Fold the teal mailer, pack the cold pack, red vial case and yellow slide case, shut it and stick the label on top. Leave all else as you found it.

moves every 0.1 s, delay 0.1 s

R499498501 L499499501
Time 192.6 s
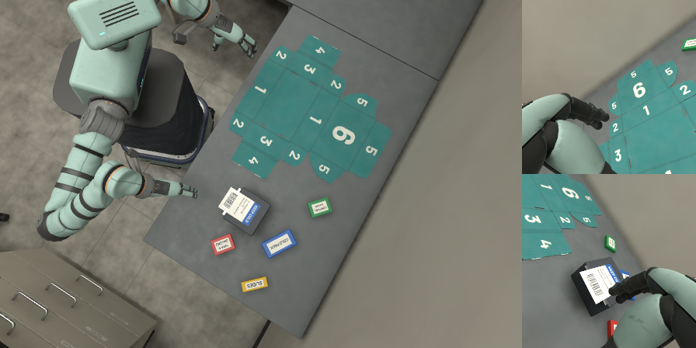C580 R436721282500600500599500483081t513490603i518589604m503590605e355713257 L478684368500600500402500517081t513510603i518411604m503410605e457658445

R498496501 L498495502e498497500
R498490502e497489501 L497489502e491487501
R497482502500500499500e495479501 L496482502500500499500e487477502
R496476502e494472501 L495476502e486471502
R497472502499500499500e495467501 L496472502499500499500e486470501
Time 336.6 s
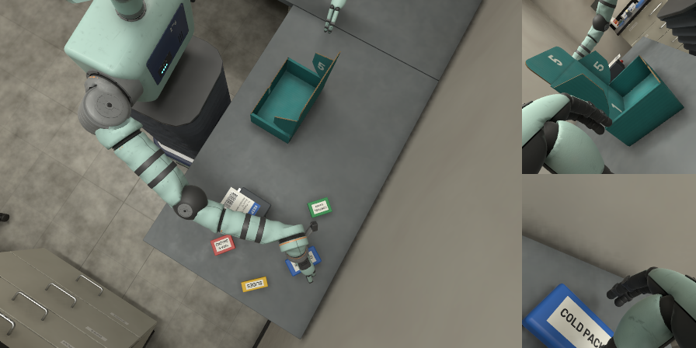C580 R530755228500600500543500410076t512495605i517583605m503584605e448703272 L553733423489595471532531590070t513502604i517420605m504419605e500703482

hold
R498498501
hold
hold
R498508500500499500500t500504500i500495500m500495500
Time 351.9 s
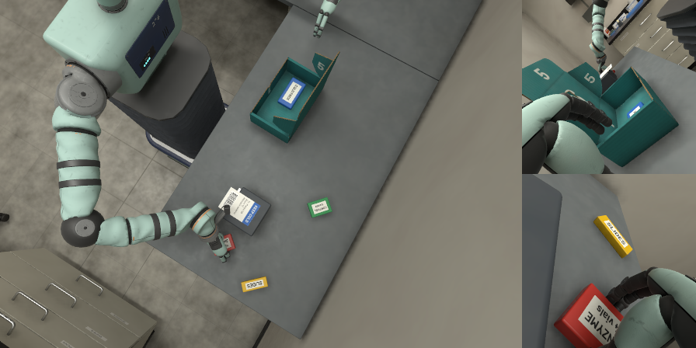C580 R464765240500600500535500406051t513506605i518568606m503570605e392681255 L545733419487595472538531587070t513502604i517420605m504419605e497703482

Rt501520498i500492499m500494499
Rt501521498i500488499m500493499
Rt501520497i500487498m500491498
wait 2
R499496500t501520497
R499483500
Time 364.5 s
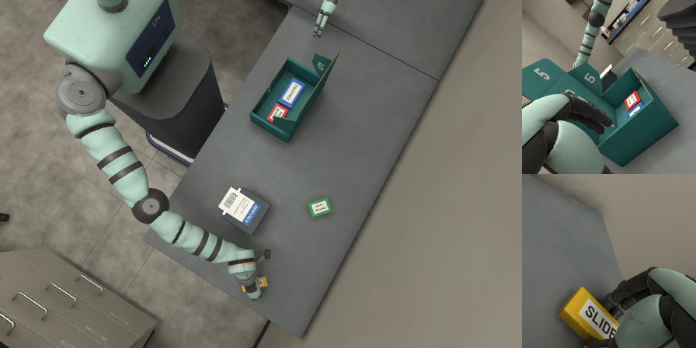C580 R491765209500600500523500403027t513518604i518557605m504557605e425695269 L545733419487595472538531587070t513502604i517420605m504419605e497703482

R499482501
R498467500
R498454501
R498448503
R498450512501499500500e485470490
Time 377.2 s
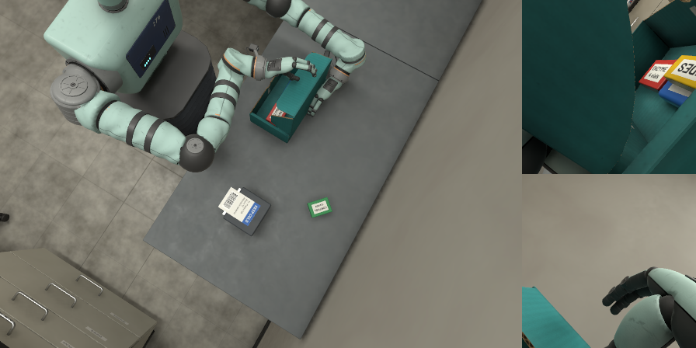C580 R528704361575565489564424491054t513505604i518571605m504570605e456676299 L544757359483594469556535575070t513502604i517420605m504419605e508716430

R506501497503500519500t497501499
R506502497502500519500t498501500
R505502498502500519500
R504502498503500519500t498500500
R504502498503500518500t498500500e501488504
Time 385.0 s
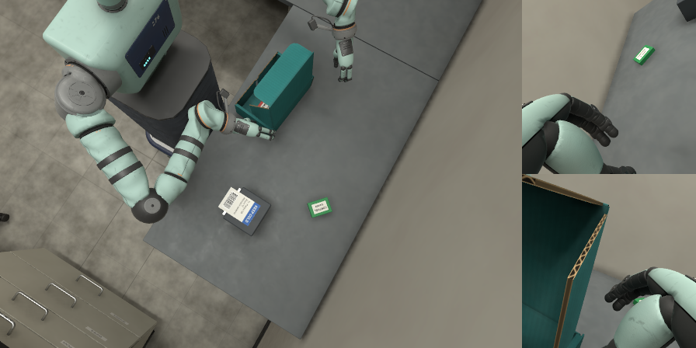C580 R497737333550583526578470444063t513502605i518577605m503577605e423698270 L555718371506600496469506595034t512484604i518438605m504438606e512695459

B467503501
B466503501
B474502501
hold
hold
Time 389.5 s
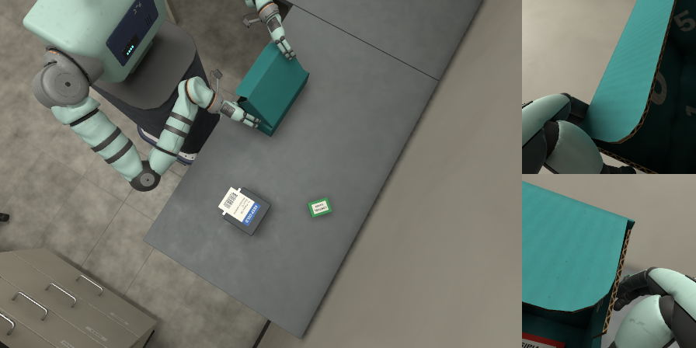C580 R487744346554583515564472429065t510500604i518578605m503577605e410723293 L517729393560568458487560579034t512484604i518437606m504438606e456728493

R497497498499499500500t495499499 L498501500499500498500
R491481494496494502500t496499499
R486463491494489505500e501475478
R488453498492487506500t499500500e511471484
R493451510490488506500t504501501e523475498
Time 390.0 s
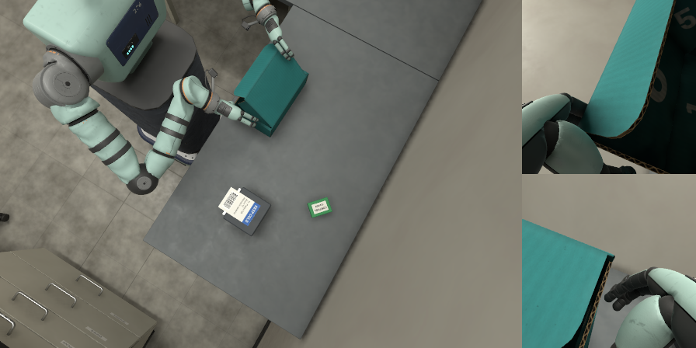C580 R483734344548586515573471438065t507500603i518577605m503577605e411715287 L517730393561567458487561578033t512484604i518438605m504438606e455729493

R499453518488488505500t506502501e531477508
R503460524488488504500e534478515 Li500501499
R509475532488490501500e535482523
R516490538488491498500
R520500542488491497500
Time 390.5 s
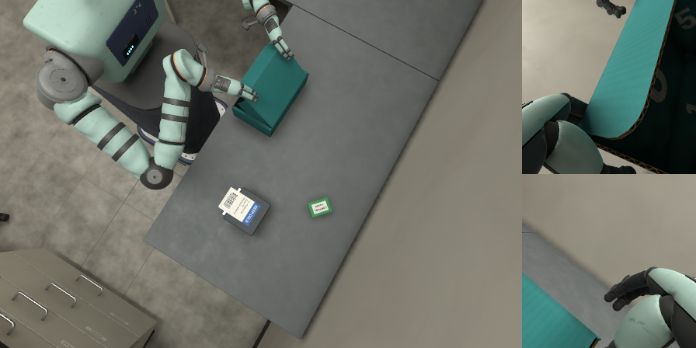C580 R485715357540592504585464462063t512501604i518577605m503577605e429705297 L517730393561567458487561578033t513484604i518438605m504438606e455729493

R521505543488491496500e527488532 Li500501500
R522507543489491495500e525485532
R520507540490492495500e523480530
R512504524494495497500e514483518
R503501507
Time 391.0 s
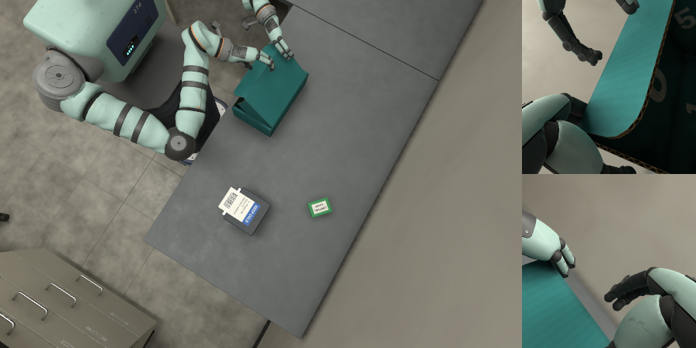C580 R497719379546588491587453484063t512501604i518577605m503577605e442697313 L517730393561567458487561578034t513484604i518438605m504438606e455729493

hold
Li501501501
hold
hold
R499498500
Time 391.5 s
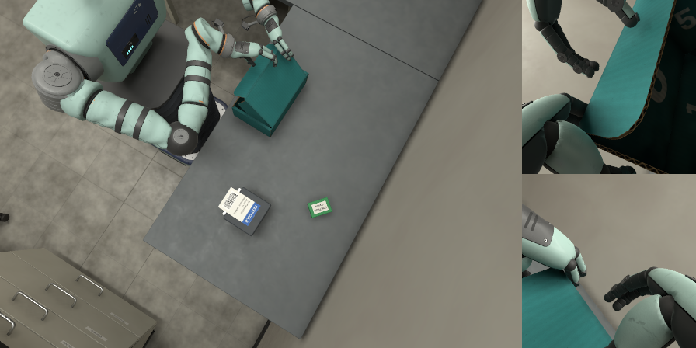C580 R498719379547588492587453485063t512501604i518577605m503577605e442697313 L517730393561567458487561578034t513484604i518438606m504438606e455729493

hold
hold
Li499502499
hold
hold
Li500501500
hold
hold
Li500501500
hold
hold
hold
hold
hold
Li501500500
hold
hold
hold
Li500501500
Li499501500
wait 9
Li501501499
hold
hold
hold
hold
Li500500501
hold
hold
Li500501500
R498501498500498501500
R497505496501496503500
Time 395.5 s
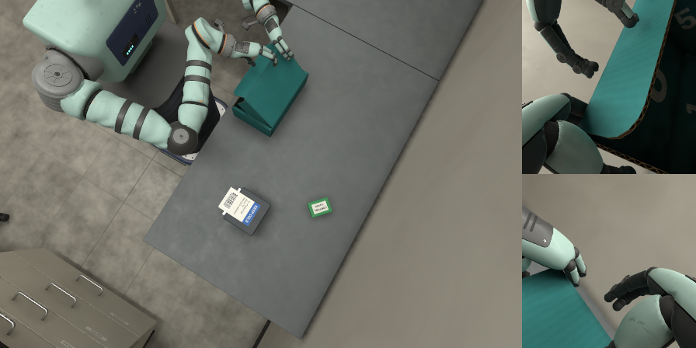C580 R498719379546588492587453486063t512501604i518577605m503577605e442696312 L517730393561567458487561578034t513484604i518437605m504438606e455729493

R497509495501497501500
R498511496500498496500
R500512497499499495500 Li499501500
R501512498499500496500
R499517499500500496500e498506500 L501494502501500501500
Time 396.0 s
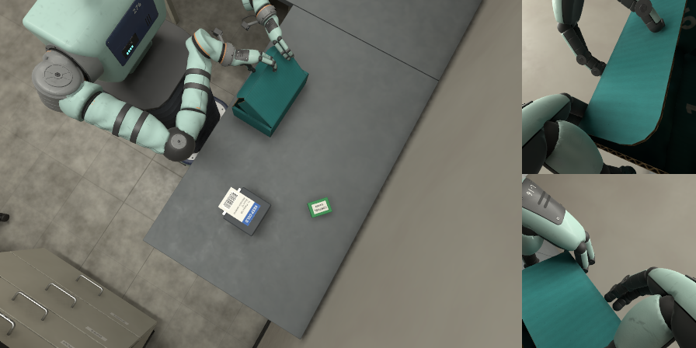C580 R498726377550586493586450489063t513501604i518577605m503577605e440699309 L517730393561567458487561578034t513484604i517438605m504438606e455729493

R495525502500500495500e497511502 L505486507502498503500i500501500
R492528502499500493500e495518505 L511482510503499505500
R490527503498500489500i499499500e493521506 L515483510504503508500i501500500
R486520501498500489500e492519504 L516489508504507511500
R480509499e491515498 L516496505503510512500i500499500
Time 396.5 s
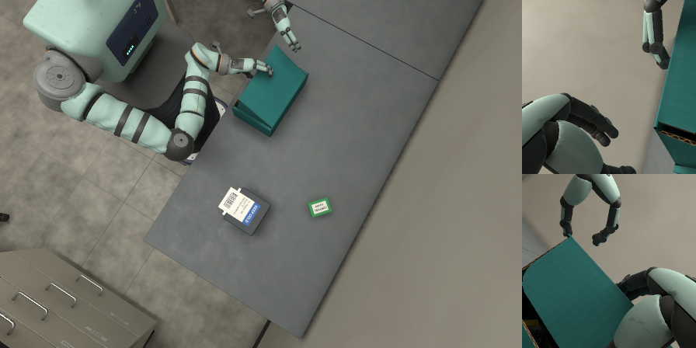C580 R494739378563577492577437490065t513501604i518580605m503577605e437707311 L523724398550577460483554582033t513484604i518438605m504438606e467712500

R479505498i500497500e491512497 L513499502503512512500e534428508
R482508500501500502500i500496501e493510499 L513499503503510511500e529434500
R485511501501500503500 L515499505503508510500e520458495
R489515502i500495501 L515500504503509510500e513497490
R492519503500500501500 L513501500503512511500
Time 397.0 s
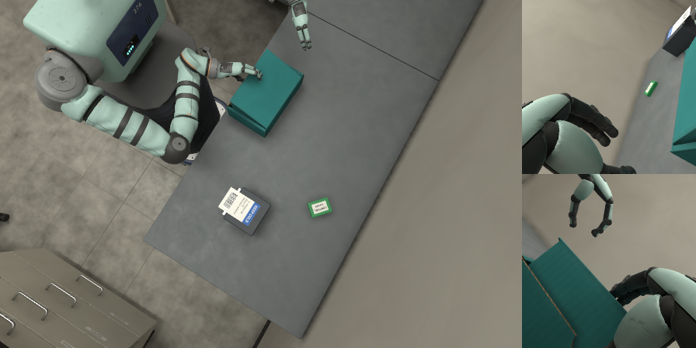C580 R485746379562578492578438490064t513502604i518579605m503578605e433714311 L532725400523588458490545589034t513484604i517438605m504438606e481687500

R495517503i500495500 L511501496504514511500
R497513501m500499500 L509500494506514509500
R498507499 L506500490508514506500
R499501499 L503501487509514504500
R497488498500500499500e502495498 L500500485510514501500
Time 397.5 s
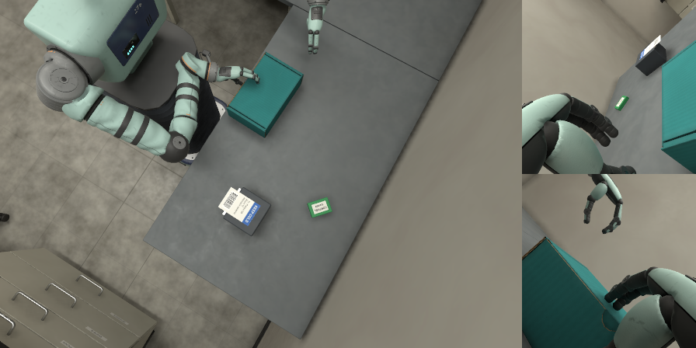C580 R485751380561579492578438490063t513502604i518576605m503578605e431717312 L536727396501594466507534594034t513484604i517438605m504438606e491694487

R496476496499501496500e501494495 L497500484511514498500
R495472490498503492500i500500501e498497493 L496500483511514497500
R495473484498504488500i500501500 L495500482511514497500
R496475481498505487500i500502500 L495500481510514497500
R497478481498506487500 L496499481510514497500
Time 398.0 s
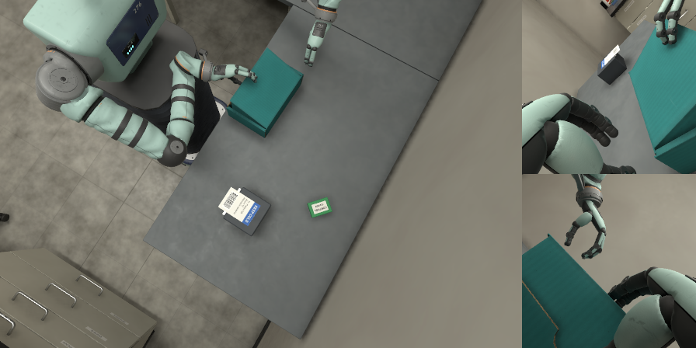C580 R483738373572568486567427488062t513502604i518576606m503577605e429716308 L535728387499599485534514593034t513484604i517438605m504438606e500692471

R497486488498504491500i500501500 L495500481511513497500
R498494495 L495500482510513496500
Rt499500500 L497499489506508497500
L498498496502503499500
hold
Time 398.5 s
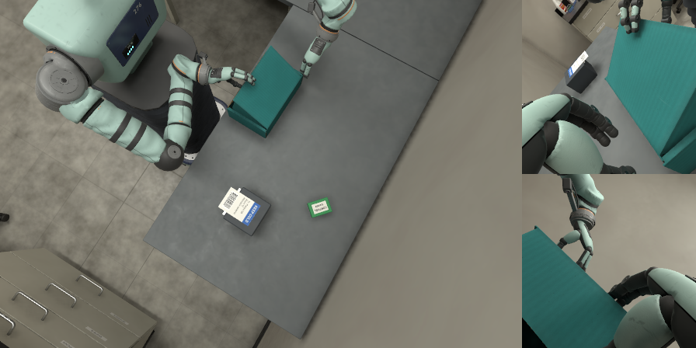C580 R483734370577562483560421487063t513501604i518577606m503577605e428717307 L534729381502600499551500586034t513484604i517438605m504438606e505690459

hold
Rt499500500
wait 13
Rt499500501
hold
hold
Rt499500500
hold
Rt499500499
hold
hold
hold
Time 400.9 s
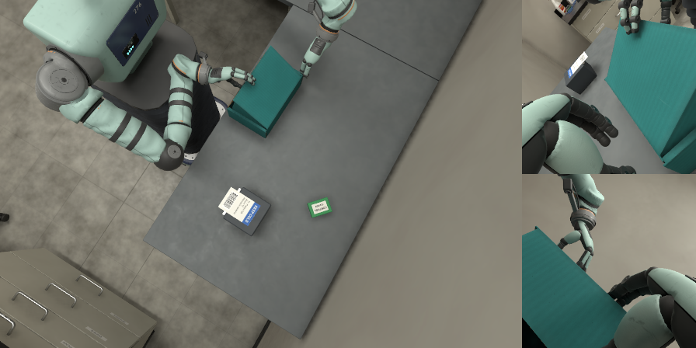C580 R483734370577562483560421487064t512501604i518577606m503577605e428717307 L534729381502600499551500586034t513484604i517438605m504438606e505690459

hold
hold
hold
hold
hold
hold
hold
Rt500501500
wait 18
Rt500500501
hold
hold
hold
Rt500500499
hold
hold
hold
hold
hold
hold
hold
hold
hold
hold
hold
hold
hold
hold
hold
hold
Rt500500501
hold
hold
hold
hold
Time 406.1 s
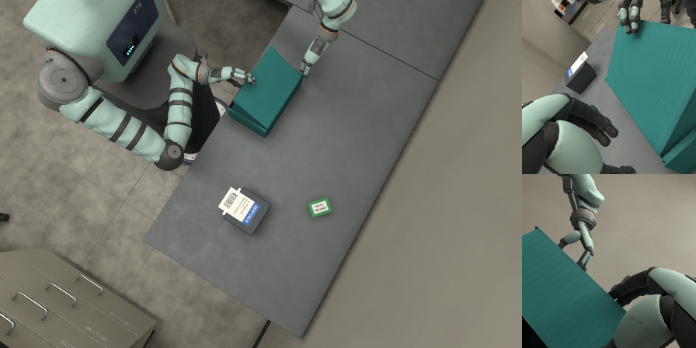C580 R483734370577562483560421487063t513501604i518577606m503577605e428717307 L534729381502600499551500586034t513484604i517438605m504438606e505690459

hold
Rt500500499
hold
hold
hold
hold
Rt500501500
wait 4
Rt499501500
hold
R498498500t499499501i500502500m500502500 L498498499501500501500t500502501i500498500m500498500
R493488503t499492500i500508500m500507500 L495493492503500504500t500508501i500492500m500492500
R487476506500499500500t500486498i500510499m500512500e502500502 L491488483505500508500t500513500i500487500m500487500
R481477511500495503500t500489498i500509498e504497501 L488485479506500510500t500516500i500484500m500484500
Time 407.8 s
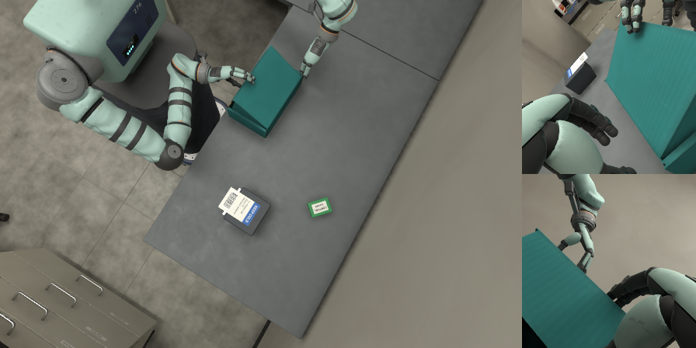C580 R481731371577562483561422487072t512497605i518582606m503581605e428717307 L532727379497600502551500586042t512488605i518433606m504433606e506688454

R476484515501490506500t501494499e503495499 L488485478506500510500
R475493516501487508500e504491496 L489485479506500510500
R476500516500485509500m500501500e505487494 L489485480506500510500
R478505516500485510500t500501500i500501500e506486493 L488485480506500510500
R480510515500486511500e506484493 L489485480505500509500
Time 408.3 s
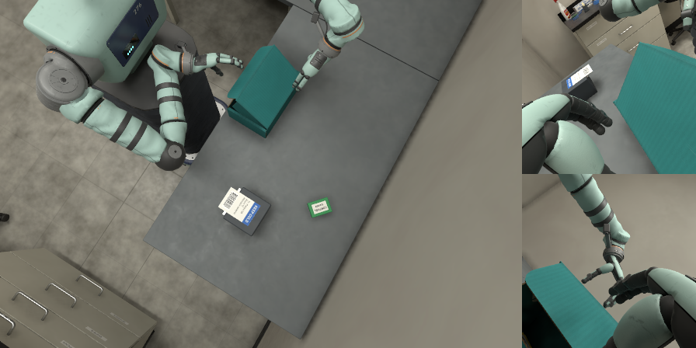C580 R468727381568573501573432503081t513489603i518589604m503589605e430713306 L526719367475596515551500586070t512502605i518420606m504420606e508682437

R485520511500488513500e506485494 L493490487503500505500
R491531507499491515500e505486494
R499540504498495516500e505490496 L498499500
R506545500498498516500e504491499 L498498501500499500500
R511542496498500515500e505490499
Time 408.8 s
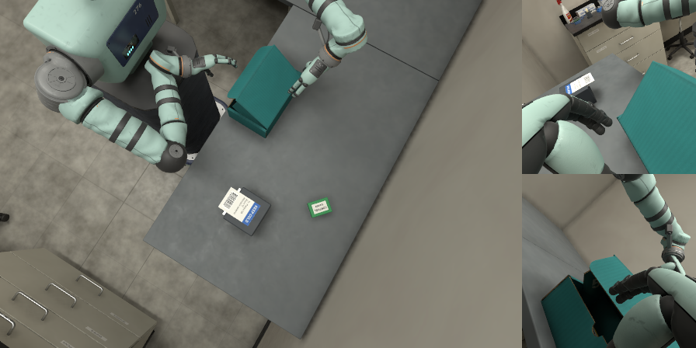C580 R464744385547588508586452515081t513490603i518589604m503590605e433708304 L524717363471594517551500586070t512502605i518420606m504420606e508681433

R515533493498500512500e506488499 L499498500500500500500
R517519491499500507500e505486497
R517506490e504485494
R516499490e503485493
R516499489e502486493
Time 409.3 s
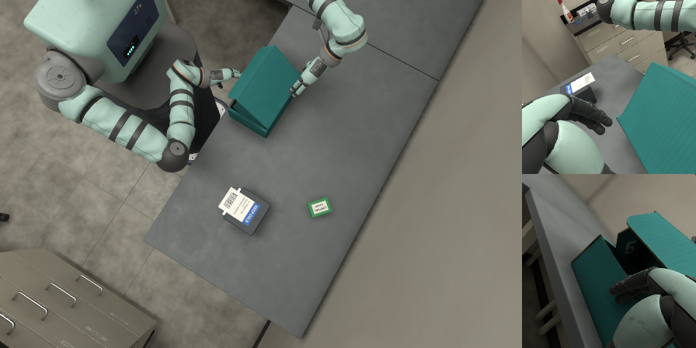C580 R472757380534594506593465516081t513490603i518589604m504588605e435701302 L524717363471594517551500586070t512502605i518420606m504420606e508681433

R516498489
R516498489m499502499
R516498490
R514498490m499503499
R509498493m499503500
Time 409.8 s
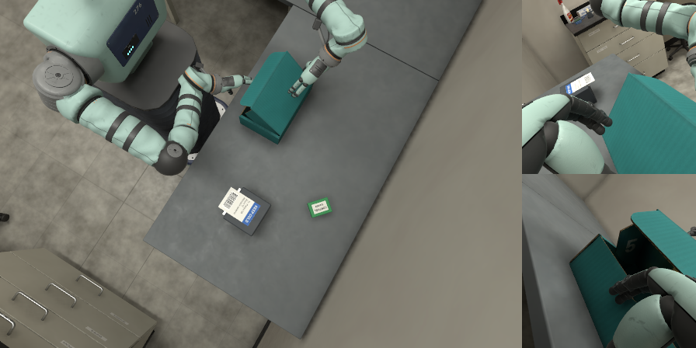C580 R482757375534594506593465516081t513490603i518589604m504589605e435696299 L524717363471594517551500586070t512502605i518420606m504420606e508681433

Re502494500
hold
hold
hold
hold
hold
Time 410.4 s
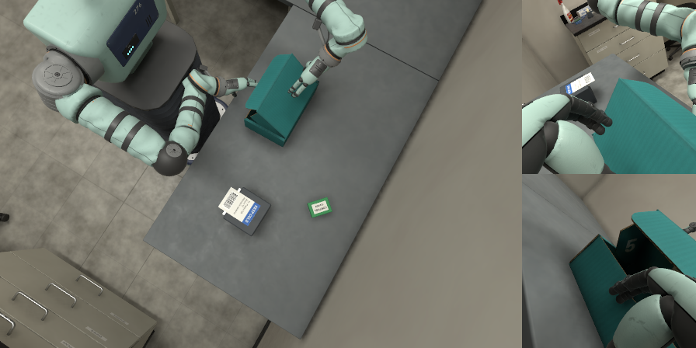C580 R484757373534594506593465515081t513490603i518589604m503590605e436694299 L524717363471594517551500586070t512502605i518420606m504420606e508681433

R498499501
hold
Rm501500500
Rm501499500
hold
Rm500499500
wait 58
R499497504500503493500 L491506505500499500500
R498494508501506487500 L484513510500498500500
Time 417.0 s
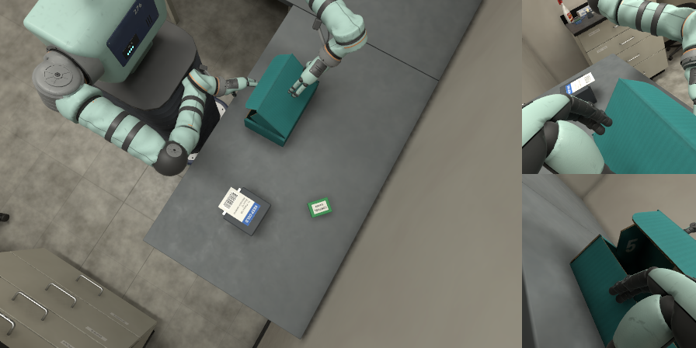C580 R484757375540591505590459512081t513490603i518589604m504590605e435697300 L522719365471594517550500587070t512502605i518420606m504420606e508682435

R498493509502507484500 L482514513500497500500
R499493509502508483500e493529513 L483513513500497500500
R501493508501507483500 L488510508
R504492505501506484500 L493506504
R509492498501504484500 L496503501
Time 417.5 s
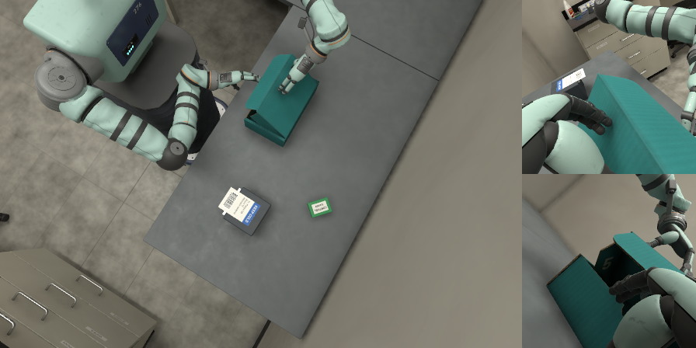C580 R485753378564577501577436501081t513490603i518589604m504590605e431712307 L516725369470594516547500588070t512502605i517419606m504420606e507687445

R513492494500502485500
R511487494500500489500 Lt500498500i500502500m500501499
R507482496500500493500e505491497 L498498500t501492501i500505501m500502500
R503477497500500496500e505489496 Lt501487501i500508501m500504500
R500475499m498509498e504489495 Lt502489501m500503500
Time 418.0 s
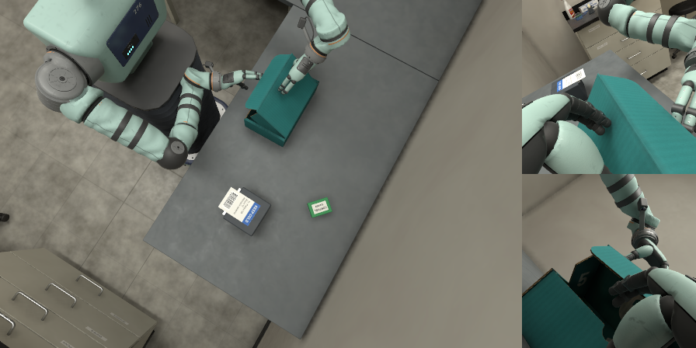C580 R490746377577564500564423500081t513490603i518589604m506579607e432711306 L516724369470594516547500588069t510502605i515419605m504422605e507686445

R498474500m497514497e503490495 Lt503491501i502506501m500501500
R497474501m497518496e503492496 Lt504494501i503505501m500499500
R499475500m497520495e503491496 Lt505495501i504503501m500498500
R501476499m496517495e503490496 Lt505497501m500498500
R501476499m496508497e503489496 Lt503499500i502501500m500498500
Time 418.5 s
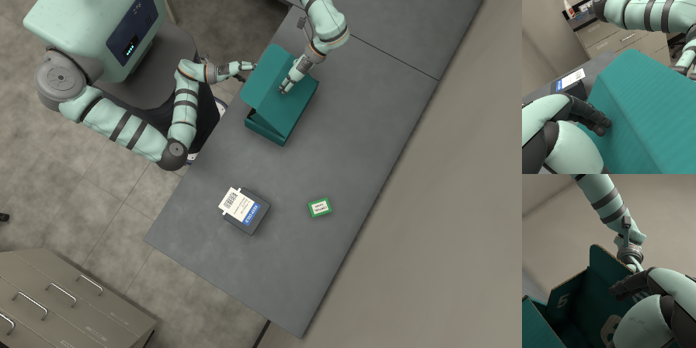C580 R489733377577563500563423500081t513490603i518589604m504595603e433707305 L516725369470594516547500588066t511499605i517420606m503422605e507687445

R501477498m497504499e504488495 Lt501500500
R504477496m498501500e504486495 Lt501501500
R506481496m499500500e503486495
R499495500m500498501e500497499 Lm500499500
R491510504m501498501e498510504 Li500499500
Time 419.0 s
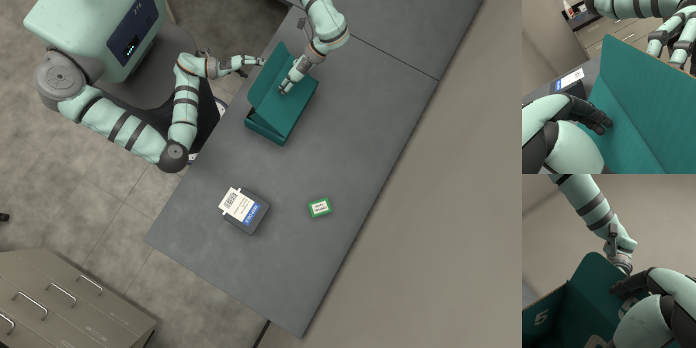C580 R490725376577564500564423500081t513489603i518589604m501595603e434703303 L516725369470594516547500588067t512500605i517421605m503420605e507687445

R489519505500500501500e497514505
R490521505500500502500m501497501e496513505 Lt500501500
R488518506500500504500m501496501e496512505 Lt500502500i500499500
R484515507500500506500e495512506
R479509510500500507500e494514507
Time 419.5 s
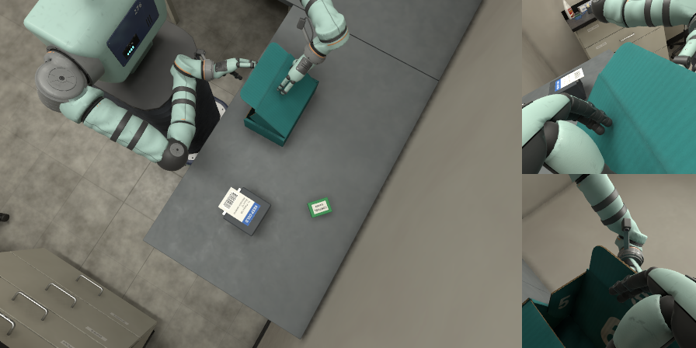C580 R483736380572570500570428500081t513490603i518589604m503590605e432711306 L516725369470594516547500588070t512502605i517419605m503420605e507687445

R476504512500500508500m501499500e494515508
R483501508500500506500
hold
hold
hold
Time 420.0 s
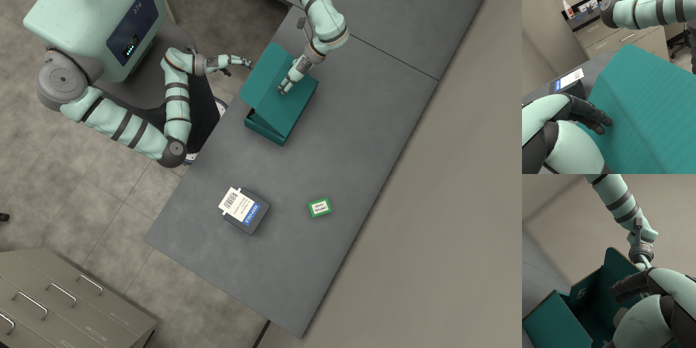C580 R478737383567574500574433500081t513490603i518589604m504590605e430715308 L516725369470594516547500588070t512502605i517419605m503420605e507687445

hold
hold
hold
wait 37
R497477500501501507500 L515491492497500498500
R496456500501502514500e504498504 L531486484492500497500
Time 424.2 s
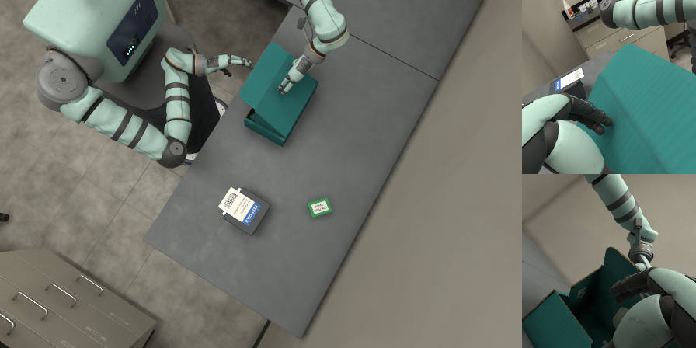C580 R477736383566575500575434500081t513490603i518589604m504590605e430715308 L517725369470594516547500588070t512502605i517419605m503420605e507687443

R496450500500502516500e506500512 L537497482488500495500
R498454499500502516500e505506521 L538512483485500493500
R506465497500502516500e506504521 L537520485483500492500
R515479496500502516500e511492513 L533526487483500492500
R522489494501502516500e515479502 L521537492486499493500e490522474
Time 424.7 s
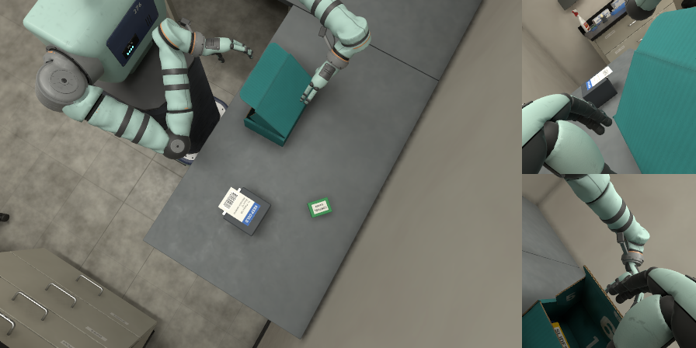C580 R478714382539592499592461496081t513490603i518589604m504590605e434715318 L538729359480597491548518586070t512502605i517419605m503420605e505690427

R525494492501502516500e517470494 L508547496488499495500e489527483
R526496492501502516500e516467492 L501551499488500497500
R526497492501502516500e513468494 L497547501490500497500
R523502491501501514500e509474494 L489533502494501498500
R521509490502501512500e505481493 L484517503498503498500
